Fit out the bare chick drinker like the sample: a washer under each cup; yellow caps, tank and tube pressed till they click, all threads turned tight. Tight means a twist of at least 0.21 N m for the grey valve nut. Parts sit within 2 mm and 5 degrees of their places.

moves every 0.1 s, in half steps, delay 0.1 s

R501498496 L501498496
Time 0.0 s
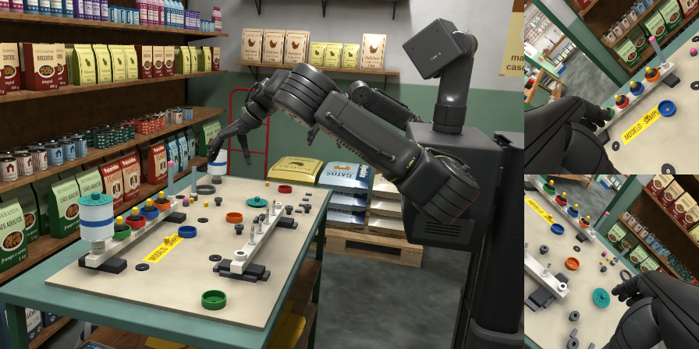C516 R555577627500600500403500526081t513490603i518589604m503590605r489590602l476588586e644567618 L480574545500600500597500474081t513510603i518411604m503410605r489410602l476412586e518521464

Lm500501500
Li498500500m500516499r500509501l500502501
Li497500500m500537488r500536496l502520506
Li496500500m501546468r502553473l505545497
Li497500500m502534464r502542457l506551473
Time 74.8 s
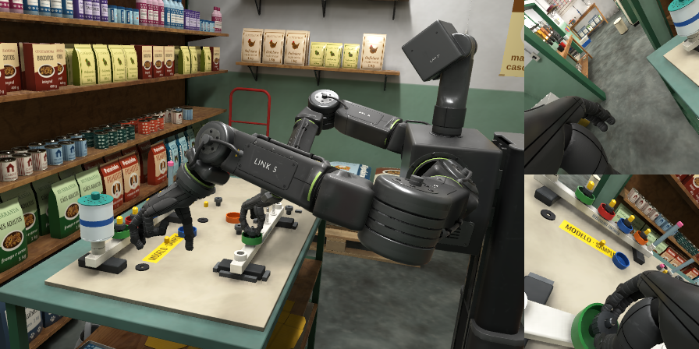C516 R497623543500600499434501575020t512521604i520553605m506553605r492535548l482535543e543539580 L459582430500600500600500495069t513502605i520420605m505420605r492467555l482467550e543549383

R505496504502650501500e469456347
R504494501502630501500t504521494m499490496r499501500e480474374
R503494499502586501500
R503494499500544500500i499492497m499491496
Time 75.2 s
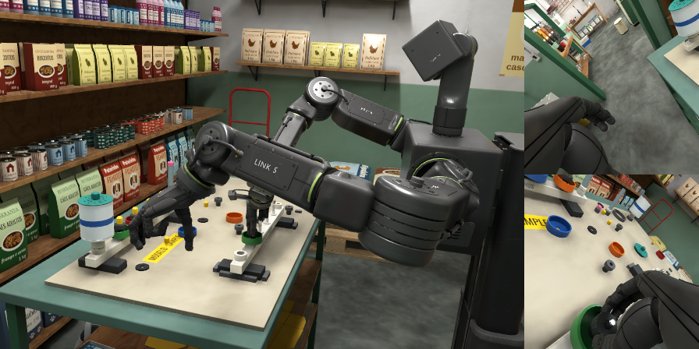C516 R497623544500600500506500600020t512520604i520552605m506553605r491536547l482535543e539533560 L459582429500600500600500495069t513502605i520420605m505420605r492467555l482467550e543548383

hold
hold
hold
Rt505517495i499494498m500492496
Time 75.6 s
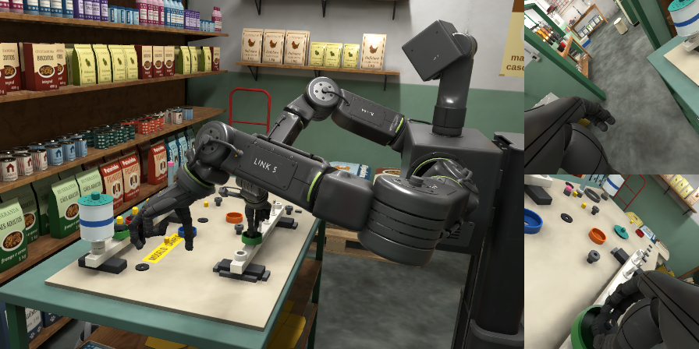C516 R497622544499600501518500598020t511520604i520552604m505553605r491536547l481535543e539533559 L459582430500600500600500495069t513502605i520420605m505420605r492467555l482467550e543548383

R504496501499492497500t502507499i499498500m500497499
R504496501499454497500t500499500i500501500m500501500
R502496501499410497500t500499500i500501500m500501500
R502498501499376497500t500499500i500502500m500502500e523472558
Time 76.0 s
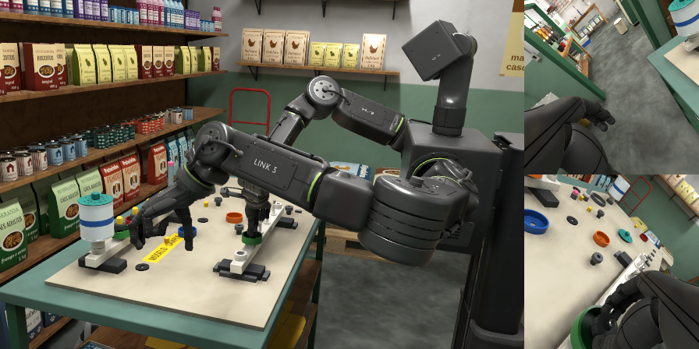C516 R497622544500600500498500600023t512517605i520553605m505554605r491536547l481535543e540531560 L459582430500600501600500495069t513502605i520420605m505420605r492467555l482467550e543548383

R504498500499360497500t499499500i500503500m500503500e527496603
R505498498498354499500t499497499i500506500m500506500r500500501l500500501e532520633
R503500497498352499500t500496499i500508500m500508500r500498503l500499503e542544653
R503500497497352501500t501499500m500506500r500499503l501498504e555566663
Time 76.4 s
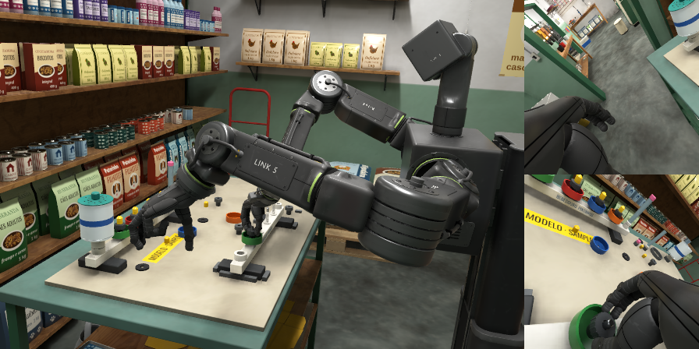C516 R497622544501600500428501569033t512514604i520559605m505560605r491535549l481535544e545531578 L459582430500600501600500495069t513502605i520420605m505420605r492467555l482467550e543549383

R503500497497352501500r501498503e567578659
R504498500497352501500i500502501r500499505l500500502e572570635
R504498501499354502500l500500501e570554607
R503498503499368504500t500501500l500500501e555536573
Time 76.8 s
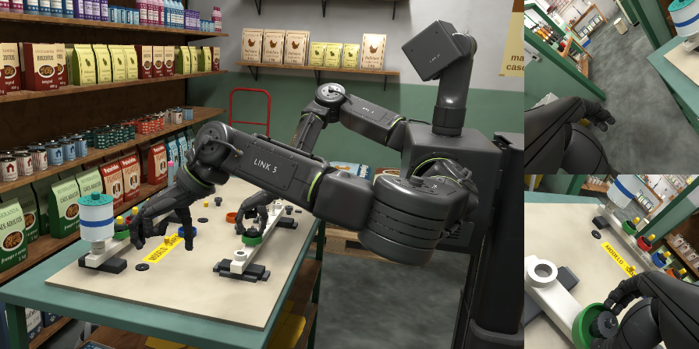C516 R497622543503600501400503495036t512515604i520563606m505563605r491533554l482534548e555541600 L459582430500600500600500495069t513502605i520420605m505420605r492467555l482467550e543549383

R504498501497384503500l500500501
R501498503497398503500r500500501l500500501e518496515
R497496501497406503500
R497496501497410503500
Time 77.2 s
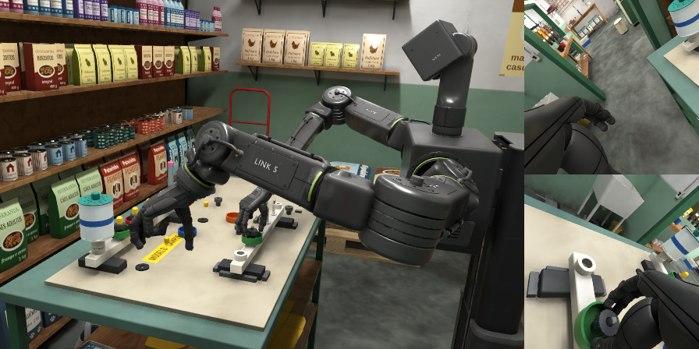C516 R497623543502600501422502438035t512515604i520563606m505563605r491533555l481534549e560542605 L459582430500600500600500495069t513502605i520420605m505420605r492467555l482467550e543549383

R498496499497410501500l501500501
R502498501497398501500
R506498500496378499500
R506498500496362500500l500499500e452578462
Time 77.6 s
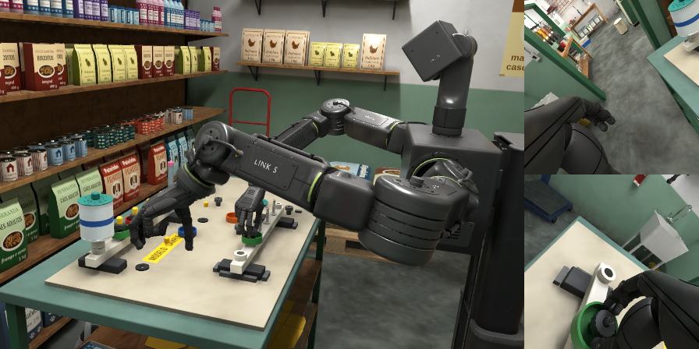C516 R497622543501600502465502406035t512515604i520563606m505563605r491533556l482534549e559555607 L459582430500600500600500495069t513502605i520420605m505420605r492467555l482467550e543549383

R507498498494354500500
R505496498494380500500l500499501
R505496498496424500500
hold
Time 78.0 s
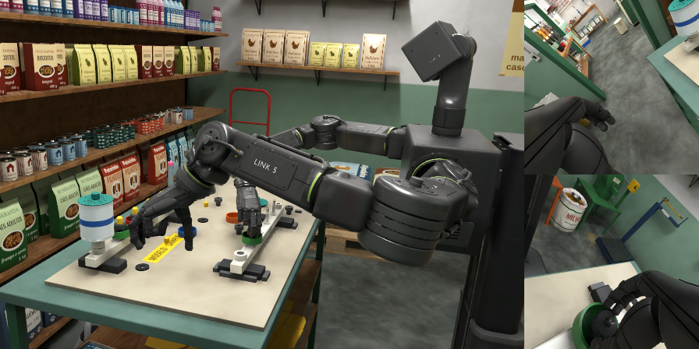C516 R497622543501600499532499405035t512515604i520563606m505563605r491533556l482533550e550563598 L459582430500600500600500495069t513502605i520420605m505420605r492467555l482467550e543549383

R504498501
hold
hold
hold
